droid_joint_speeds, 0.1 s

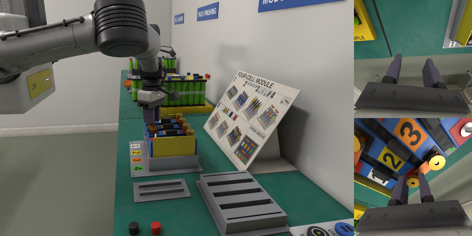R joints 106 24 -115 111 97 -68 117, 455 -64 882, 0 0 -100, -57 -82 0, 25. L joints 106 47 -98 116 102 -89 56, 460 199 989, 0 0 -100, -20 -98 0, 46. Torso joints 230. Base. Camera 413 -902 1164, 15 94 -32, 99 -15 2

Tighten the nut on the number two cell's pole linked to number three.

[-0.03, 0.02, 0.03, -0.03, 0.04, 0.01, -0.08, 0.63, 0.00, 0.00, 0.00, 0.00, 0.00, 0.00, 0.00, 0.51, 0.000, 0.000, 0.000, 0.00]
